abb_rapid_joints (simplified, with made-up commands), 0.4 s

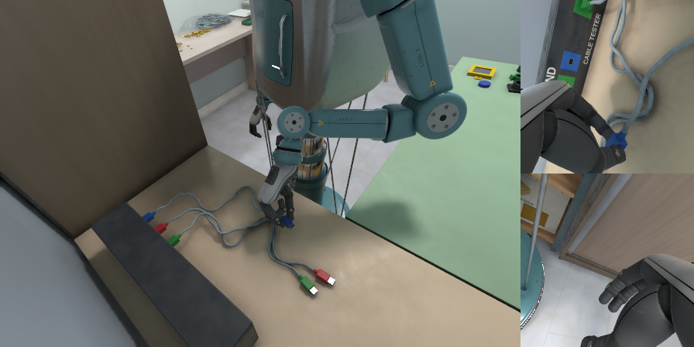R joints -43 13 -4 89 3 -21 11, 52 -281 615, -29 0 -96, 96 0 -29, 43, tips 15 18 124, 21 76 125, 4 76 125. L joints -20 27 -16 127 -21 -83 30, 285 329 830, -16 40 -90, -98 -19 9, 1, tips 15 -36 124, 16 -61 125, 6 -44 67. Torso joints 382. Base. Camera 452 642 1339, -25 -66 -70, -89 44 -10
T_ROB_R: MoveAbsJ [-43.2,13.2,-4.1,89.0,2.9,-21.0,10.9], v10, fine, tool0;
T_ROB_R: g_MoveTo 42.6;
T_ROB_R: Set_thumb [15.2,18.0,124.1];
T_ROB_R: Set_index [21.1,75.6,125.3];
T_ROB_R: Set_middle [4.2,75.6,125.0];
T_ROB_L: MoveAbsJ [-19.5,27.0,-16.1,127.5,-20.5,-83.0,30.0], v10, fine, tool0;
T_ROB_L: g_MoveTo 1.2;
T_ROB_L: Set_thumb [15.4,-36.2,123.7];
T_ROB_L: Set_index [15.5,-60.9,125.0];
T_ROB_L: Set_middle [6.2,-43.8,66.8];
Set_torso [382.1];
Set_base [0.0,0.0,0.0];

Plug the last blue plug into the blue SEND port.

T_ROB_R: MoveAbsJ [-43.3,13.1,-4.1,89.1,2.9,-21.0,10.9], v10, fine, tool0;
T_ROB_R: g_MoveTo 42.7;
T_ROB_R: Set_thumb [15.4,17.7,124.2];
T_ROB_R: Set_index [21.0,75.9,125.4];
T_ROB_R: Set_middle [4.2,75.4,124.9];
T_ROB_L: MoveAbsJ [-13.9,35.1,-16.2,125.7,-6.1,-76.8,18.9], v100, fine, tool0;
T_ROB_L: g_MoveTo 0.0;
T_ROB_L: Set_thumb [20.3,-72.9,103.2];
T_ROB_L: Set_index [23.5,-24.1,104.1];
T_ROB_L: Set_middle [6.2,-43.8,64.1];
